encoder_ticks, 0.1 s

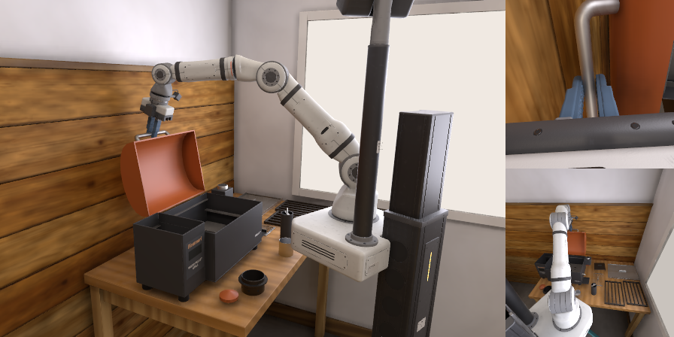R joints -39 40 55 -5 67 106, 631 446 430, 28 13 -95, -86 -39 -31, 14. Torso joints 503. Base. Camera -636 1012 631, 75 -62 -23, -63 -77 2
1600,2498,2678,1993,2815,3255,14,503,0,0,2048

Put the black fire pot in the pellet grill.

1602,2524,2643,1995,2821,3246,9,503,0,0,2048
